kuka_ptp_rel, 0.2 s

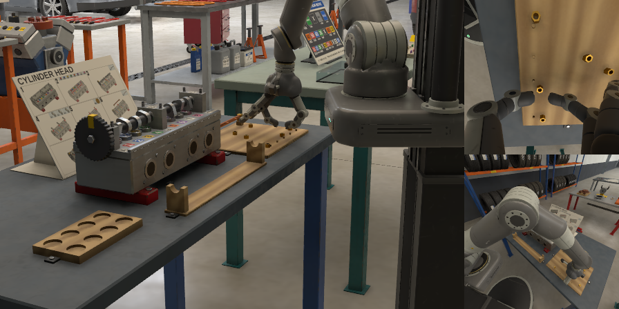R joints 75 47 4 95 -12 41 -55, 251 -559 45, 5 -2 -100, 89 -45 5, 22, tips 0 -24 158, 30 122 159, 0 22 160, -30 123 159. Torso joints 806. Base. Camera 327 1646 614, 3 -96 -29, -100 -3 -1

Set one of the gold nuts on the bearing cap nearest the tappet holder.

PTP_REL {A1 -0.15, A2 1.27, A3 -0.19, A4 -0.03, A5 0.49, A6 -1.51, A7 0.79}
GRIP(22.1)
